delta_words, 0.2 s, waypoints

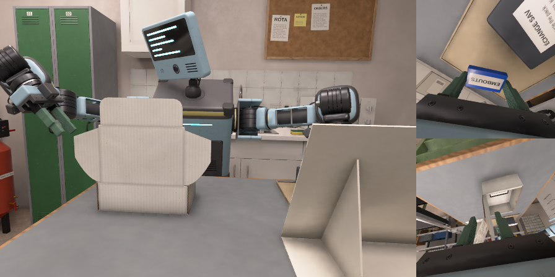R -361 87 672, 65 76 -5, 7 1 100, 41. L 350 208 669, 8 98 -19, 91 0 41, 77. Base. Camera 300, 0 15 99, 100 -2 0

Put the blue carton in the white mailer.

R right 0 L left 37 up 24 away 5 cw 2 close 10 B500500500
